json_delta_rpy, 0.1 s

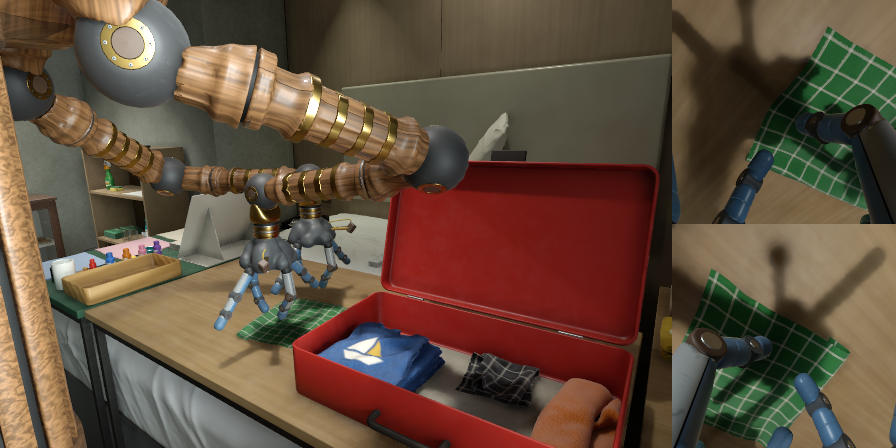R 440 -37 77, 0 0 -100, 3 100 0, 40, tips 0 -30 179, 146 0 157, 0 29 179, -146 0 158. L 643 14 77, 0 0 -100, -2 -100 0, 40, tips 0 30 179, 144 0 159, 0 -30 179, -144 0 160. Base. Camera -184 -768 502, 75 63 -23, 64 -77 -4

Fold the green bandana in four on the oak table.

{"right": {"position": {"x": -2.1, "y": 0.3, "z": -4.6}, "rotation": {"roll": 0.0, "pitch": 0.0, "yaw": 1.0}, "grip": 0.21}, "left": {"position": {"x": 1.2, "y": 0.7, "z": -4.0}, "rotation": {"roll": 0.0, "pitch": 0.0, "yaw": 0.3}}}
